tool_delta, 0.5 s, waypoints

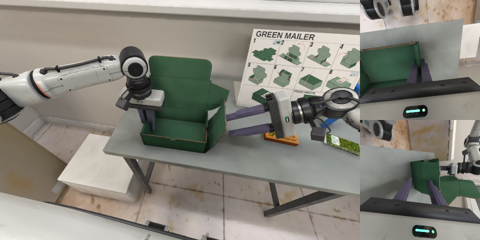R 162 377 292, -85 52 13, -45 -83 33, 54. L -115 443 338, 0 100 0, -99 0 15, 9. Base. Head 12 50. Camera 464, 0 76 64, 100 0 0

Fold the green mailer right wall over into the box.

R501516557494501470501 L500500503500501499491 B500500500
